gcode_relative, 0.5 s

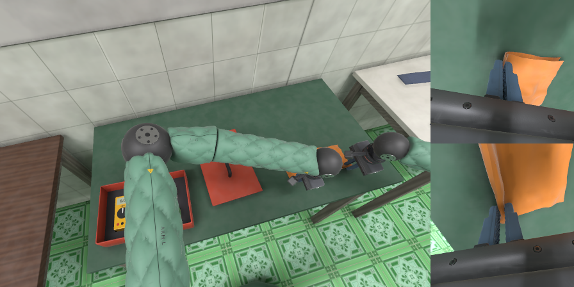R 551 -456 30, 20 0 -98, 98 -1 20, 10. L 554 -238 30, 20 0 -98, 98 -2 20, 2. Base. Camera 305 137 801, 53 -12 -84, -26 -97 -3

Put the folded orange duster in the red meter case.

T1 G91 G1 X27.9 Y-0.2 Z87.7 A0.1 B5.2 C0.0 S7.6
T2 G91 G1 X27.5 Y-0.7 Z86.9 A0.0 B5.1 C0.0 S3.5
